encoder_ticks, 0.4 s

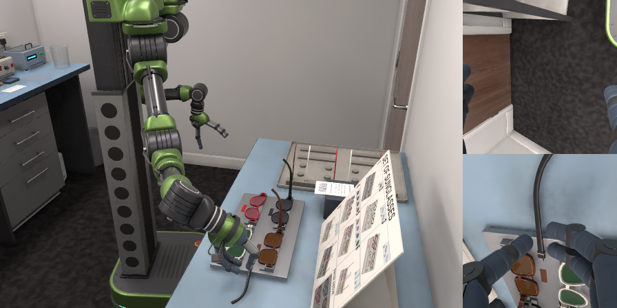R joints 72 49 52 53 -81 123, 421 -820 955, 30 15 -94, -94 19 -27, 13, tips 0 -15 146, 12 15 147, -12 14 147. L joints -3 -47 142 0 -103 -12, 234 192 821, 51 -16 -84, -82 20 -53, 126, tips 0 75 145, 12 -74 147, -12 -74 147. Torso joints 595. Base. Camera 461 -1624 1652, -7 89 -44, 100 7 -2
2862,2608,2635,2655,1131,3452,13,0,-15,146,12,15,147,-12,14,147,2015,1517,3666,2052,871,1912,126,0,75,145,12,-74,147,-12,-74,147,595,0,0,2048

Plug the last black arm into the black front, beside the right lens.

2860,2610,2615,2665,1145,3438,13,0,-16,146,12,14,147,-12,15,147,2015,1517,3666,2052,871,1912,126,0,75,145,12,-74,147,-12,-74,147,595,0,0,2048
